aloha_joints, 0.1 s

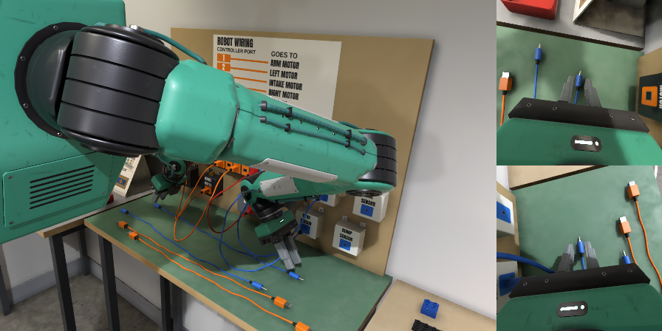R joints 71 25 -110 88 -120 97 -16, 548 -221 845, 0 -59 -81, -100 2 -1, 22. L joints 72 36 -111 90 -124 92 -25, 558 320 843, 2 58 -81, 100 -3 0, 22. Torso joints 759. Base. Camera -146 -589 1385, 75 57 -35, 62 -79 5
[1.252, 0.626, -1.931, 1.578, -2.168, 1.598, -0.435, 0.20, 1.238, 0.432, -1.914, 1.532, -2.088, 1.691, -0.281, 0.20, 0.759, 0.000, 0.000, 0.000]

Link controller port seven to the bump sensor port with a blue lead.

[1.252, 0.630, -1.932, 1.580, -2.169, 1.596, -0.437, 0.20, 1.238, 0.433, -1.914, 1.535, -2.088, 1.692, -0.279, 0.20, 0.759, 0.000, 0.000, 0.000]
